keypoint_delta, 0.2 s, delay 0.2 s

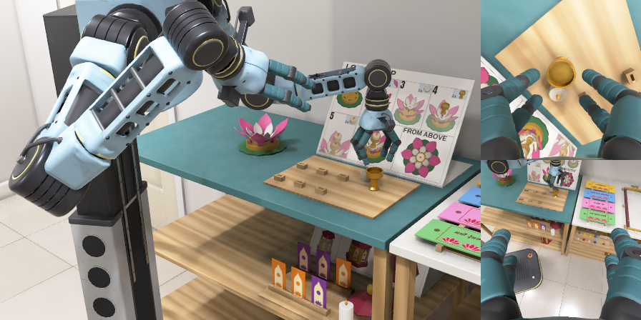R 28 280 945, 42 57 70, 87 -5 -49, 112, tips 19 -66 131, 19 66 131, -19 66 131, -19 -66 131. L 321 635 1504, 0 100 0, -98 0 -22, 47, tips 18 32 131, 19 -32 131, -19 -32 131, -19 32 131. Base. Camera 739, -2 38 92, 100 6 0

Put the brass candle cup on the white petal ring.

R500500500i500500500m500500500 L500518500503501500494501498i500500500m500500500r500500500 B500500500
